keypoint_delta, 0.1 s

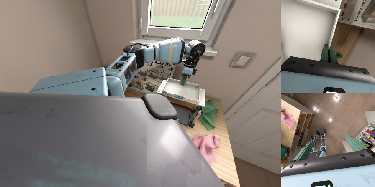R 347 126 -274, 0 100 1, 31 1 -95, 110. L 276 356 503, 0 100 0, 44 0 90, 4. Base. Head 72 42. Camera 584, 0 67 75, 100 0 0

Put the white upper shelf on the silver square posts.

R499500500 L512524494498500496502500504 B500500500
